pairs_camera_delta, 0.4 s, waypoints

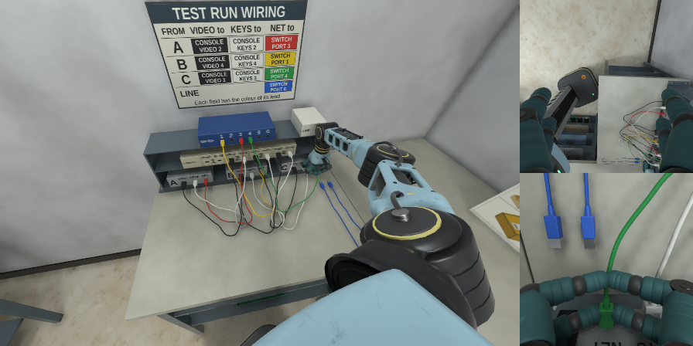R 248 -1 862, 0 69 72, -98 14 -14, 0, tips 19 -5 108, 19 6 109, -19 12 108, -19 -12 108. L -494 -19 121, 0 71 71, -22 -69 69, 112, tips 19 66 131, 19 -66 131, -19 -66 131, -19 66 131. Base. Head -38 45. Camera 647, 0 -71 -71

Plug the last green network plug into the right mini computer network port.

R: position x=+0 y=+0 z=+0 grip=+19 thumb thumb_x=+0 thumb_y=-13 thumb_z=+1 index index_x=+0 index_y=+12 index_z=+0 middle middle_x=+0 middle_y=+7 middle_z=+1 ring ring_x=+0 ring_y=-5 ring_z=+1 | L: position x=+0 y=+0 z=+0 | base forward=+0 left=+0 turn_left=+0.0
